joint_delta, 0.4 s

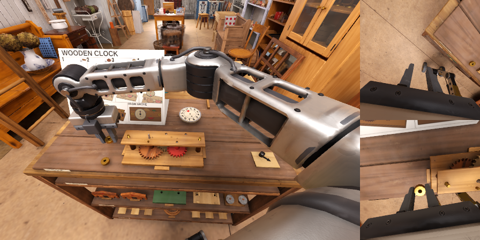R joints 87 -3 -93 67 -92 86 -92, 463 78 100, 1 0 -100, -31 -95 0, 26. L joints 94 74 -84 101 -87 99 -151, 414 391 188, 0 0 -100, 4 -100 0, 32. Torso joints 430. Base. Head -23 45. Camera 115 -31 465, 65 -27 -71, -39 -92 0

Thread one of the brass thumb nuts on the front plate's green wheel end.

R549674536734540548342490 L500500500501500500501500 B500500500 E501500
